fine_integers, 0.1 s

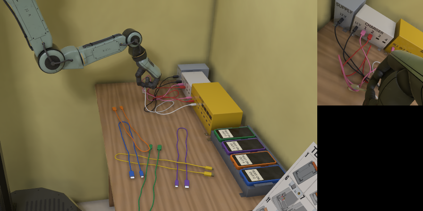R 588 132 75, -23 11 -97, 96 -14 -24, 0, tips 22 47 130, 26 61 132, 8 52 86, -14 49 76. Base. Camera 269 -1333 830, 22 84 -49, 97 -23 5
58839,13150,7455,-22081,-18880,1473,0,2243,4689,12970,2556,6138,13157,812,5181,8558,-1352,4851,7580,0,0,0

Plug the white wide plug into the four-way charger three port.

56680,13604,7695,-23614,-19205,186,10,2410,6267,12046,2823,4607,12125,812,5181,8158,-1352,4851,7280,-1,0,-2
